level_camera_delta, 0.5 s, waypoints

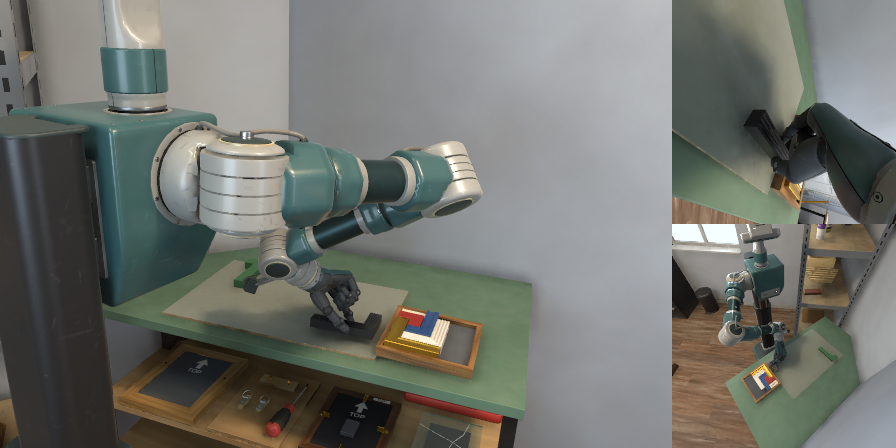R 41 538 955, 55 81 -21, 33 1 94, 10, tips 15 28 124, 16 63 125, 7 44 68, -10 40 60, -21 39 54. Base. Camera 1428, 1 33 94, 100 -3 0

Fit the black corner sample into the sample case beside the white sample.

R558465498501458500490t501516496i502484495m500500495r500501497l500501497 B500500500
